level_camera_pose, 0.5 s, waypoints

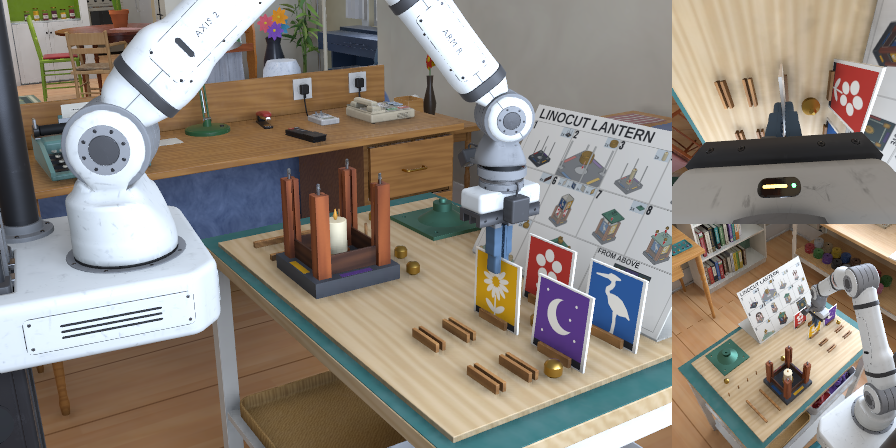R 227 441 1063, 0 100 0, 88 0 48, 4. Base. Camera 1368, -1 33 94, 100 3 0
R557610516500600500588500548004 B500500500

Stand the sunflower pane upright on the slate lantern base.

R555602517500600500588500548000
